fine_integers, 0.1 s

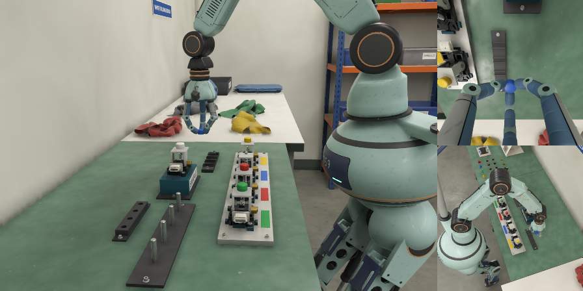R 392 -224 104, 0 0 -100, 71 -70 0, 16, tips 0 -17 146, 15 9 146, -13 7 146. Base. Camera 502 892 364, -14 -95 -27, -99 15 -2
39155,-22403,10358,28964,12163,57,1627,0,-1683,14567,1480,857,14582,-1278,680,14587,0,0,0

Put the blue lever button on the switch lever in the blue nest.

35880,-17641,10358,29046,12189,7,171,0,-583,14067,180,57,13882,122,-20,13787,-14,21,0
